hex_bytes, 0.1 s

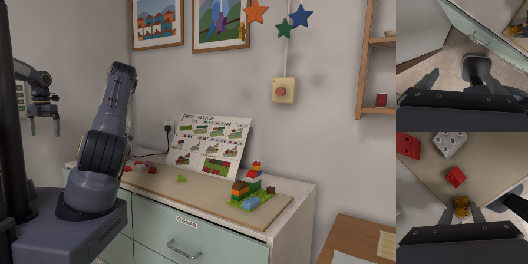R -400 372 1150, 0 100 0, 32 0 -95, 40. L -648 188 1061, 0 100 0, 98 0 -21, 110. Base. Camera 400, 0 17 99, 100 0 0

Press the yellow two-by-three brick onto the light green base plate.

800800800800800800FEE800800800800800800000800800800
